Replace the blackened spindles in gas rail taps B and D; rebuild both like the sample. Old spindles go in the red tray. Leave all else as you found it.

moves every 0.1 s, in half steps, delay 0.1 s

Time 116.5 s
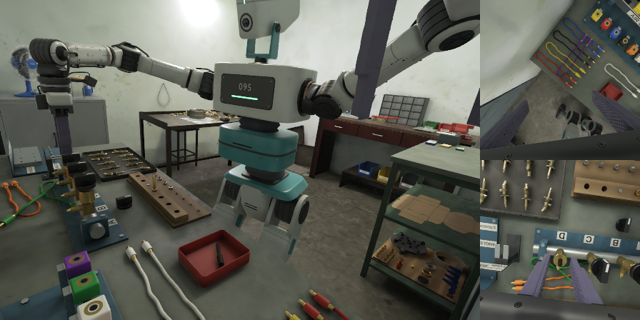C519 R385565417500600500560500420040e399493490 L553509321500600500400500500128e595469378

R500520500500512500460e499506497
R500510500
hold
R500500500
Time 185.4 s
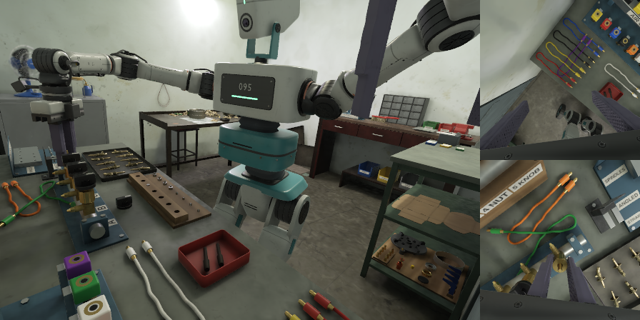C519 R385568417500600500514500599027e398500490 L553509321500600500400500500128e595469378

R500502500500616500500e502492501
R500502500500616500500
R500502500500616500500
R500502500500616500500
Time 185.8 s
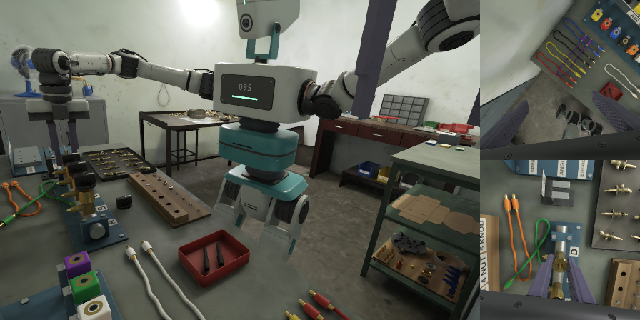C519 R385568417500600500586500552027e398498490 L553509321500600500400500500128e594469378

R500502500500618500500e502490501
R500502500499618502500
R500502500499616502500
R500502500500616500500
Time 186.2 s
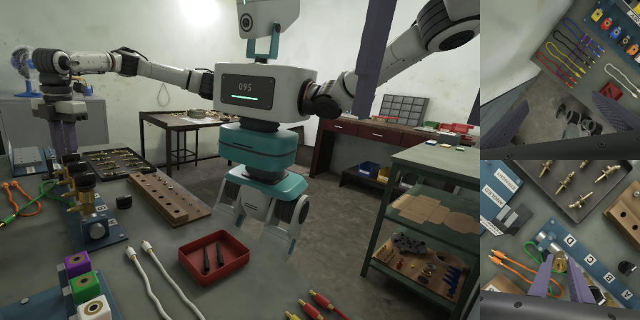C519 R385568417500600500594500466027e398497490 L553509321500600500400500500128e594469378

R500502500500616500500
R500502500500616500500e503488499
R500502500500616500500
R500502500500618500500
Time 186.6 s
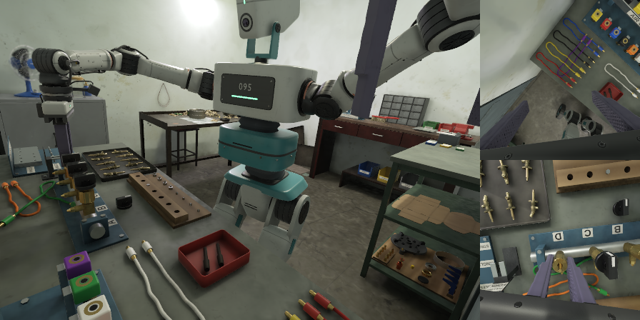C519 R385569417500600500533500406027e399495490 L553509321500600500400500500128e595469378

R500502500500618500500
R500502500500616500500
R500502500500616500500e503490497
R500502500500616500500
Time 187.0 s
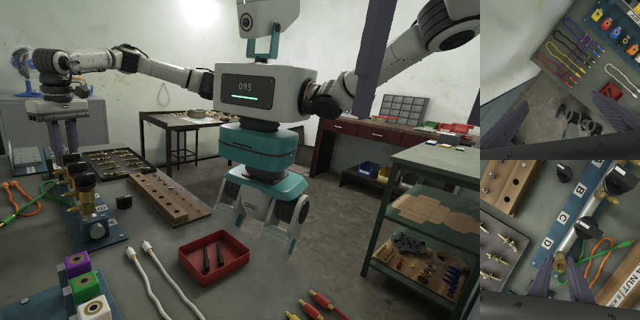C519 R385569417500600500447500415027e399494490 L553509321500600500400500500128e595469378

R500502500500616500500
R500502500500610500513
R500502500500574500500
R500502500500534500500
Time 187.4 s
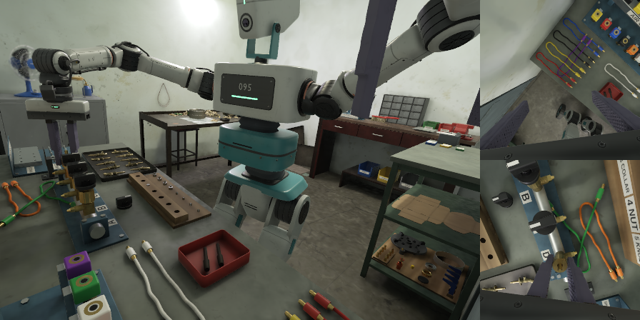C519 R385569417500600500402500481027e400492490 L553509321500600500400500500128e595469378

hold
R500502500500502500500
hold
hold
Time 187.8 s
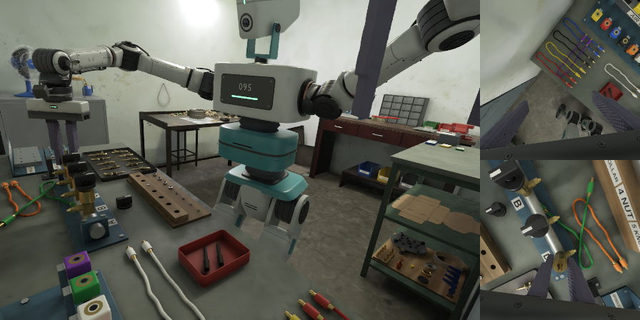C519 R385569417500600500401500490027e400491490 L553509321500600500400500500128e595469378

hold
hold
hold
R500498500500450500500e501496498
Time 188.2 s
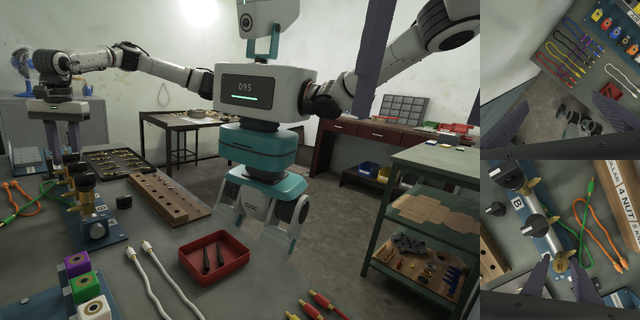C519 R385569417500600500401500490040e400492490 L553509321500600500400500500128e595469378

R500498500500400500500
R500498500500384500500
R500500500500384500500
R498500499500384500500
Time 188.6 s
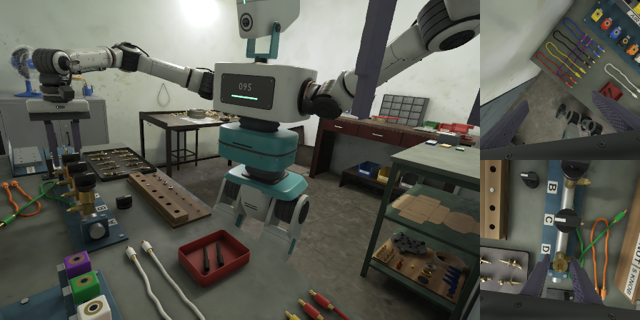C519 R385569417500600500431500428040e400492490 L553509321500600500400500500128e595469378

R500500500500384500500
R500500500500384500500
R500500500500384500500e500502500
R498500499500384500500
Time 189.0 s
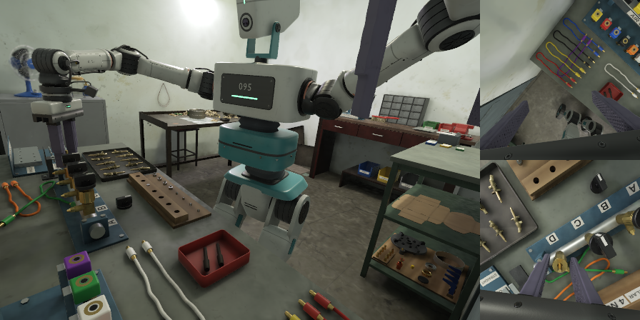C519 R385569417500600500512500401040e399495490 L553509321500600500400500500128e595469378

R500500500500382500500
R500500500500382500500
R500500500500384500500
R500500500500384500500
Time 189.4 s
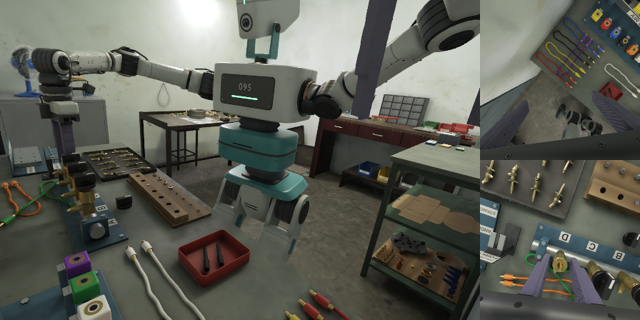C519 R385568417500600500585500447040e399496490 L553509321500600500400500500128e595469378

R500500500500384500500e499502502
R500500500500384500500
R500500500500384500500
R500500500501384498500
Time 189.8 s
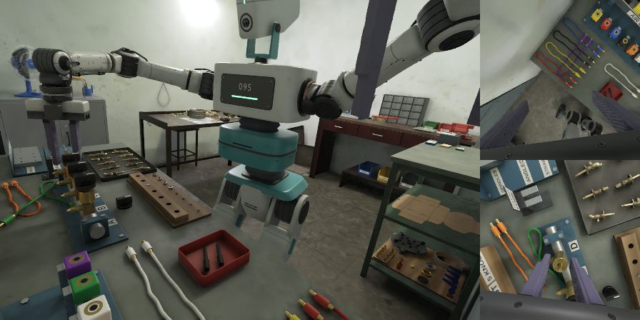C519 R385568417499600500595500533040e398498490 L553509321500600500400500500128e595469378

R500502500501384498500
R500500500500384500500e499502502
R499500502500384500500
R500500500500382500500
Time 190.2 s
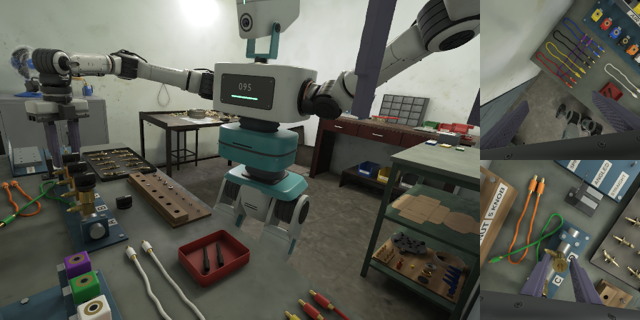C519 R384569417500600500535500594040e398499491 L553509321500600500400500500128e595469378

R500500500500382500500
R500500500500384500500
R501500498500384500500e501500498
R500500500500384500500
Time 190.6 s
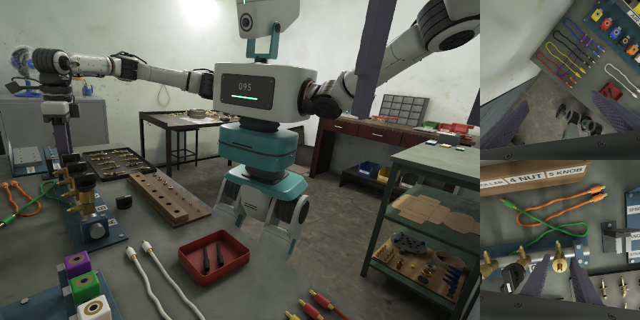C519 R384569417500600500449500586040e398501491 L553509321500600500400500500128e595469378

R500500500500390500460
R500500500500426500500
R500500500502476501500
R500500500502540501500
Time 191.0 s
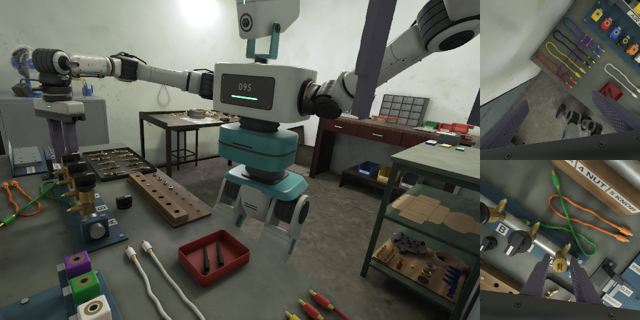C519 R384569417500600500407500537040e397501491 L553509321500600500400500500128e595469378

R500500500500590500500
R500500500500612500500e501492503
R500500500500616500500
R500500500499616502500
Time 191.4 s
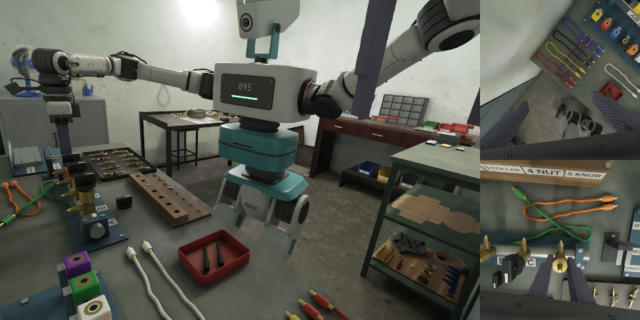C519 R385569417500600500450500586027e398501490 L553509321500600500400500500128e595469378

R500502500499616502500
R500500500500618500500e502492501
R500500500500618500500
R500500500500616500500
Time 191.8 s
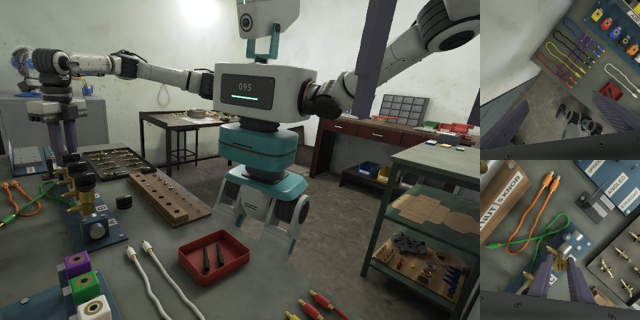C519 R385569417500600500536500593027e398499490 L553509321500600500400500500128e595469378

R500500500500616500500
R500500500500616500500e502490501
R500500500500616500500
R500500500500618500500
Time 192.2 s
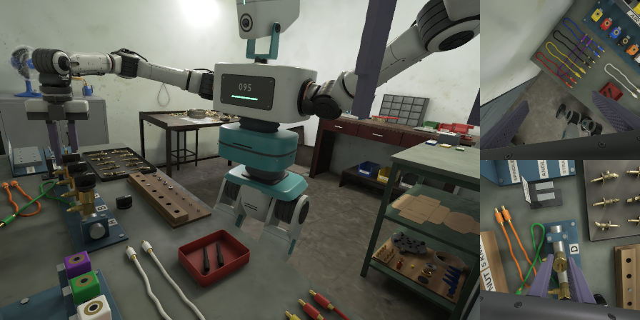C519 R385569417500600500595500532027e398498490 L553509321500600500400500500128e594469378

R500500500500618500500
R500500500500616500500
R500500500500616500500e503488499
R500500500500616500500
